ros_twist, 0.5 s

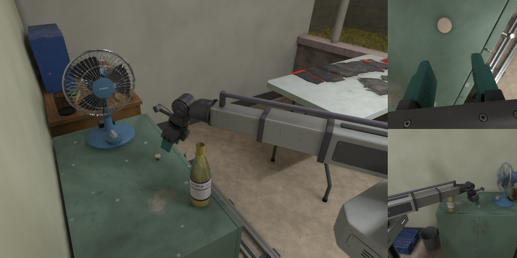R 670 403 94, 31 20 -93, 54 -84 0, 47. Camera -61 698 650, 74 -40 -53, -49 -87 -2

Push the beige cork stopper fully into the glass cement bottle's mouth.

twist: {linear: {x: 0.069, y: 0.060, z: -0.023}, angular: {x: -0.32, y: 0.48, z: 0.02}}
gripper: {position: 0.047}
